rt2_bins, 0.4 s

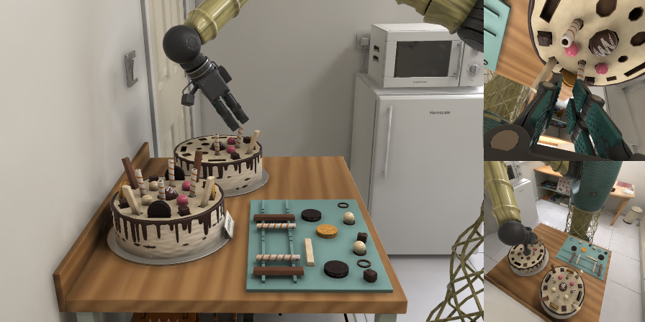R 684 -363 174, -55 -8 -83, 5 -100 6, 18. Base. Camera 1003 798 512, -26 -90 -35, -96 28 -2

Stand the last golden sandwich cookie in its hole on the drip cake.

0 118 208 134 118 163 153 147 128 128 128
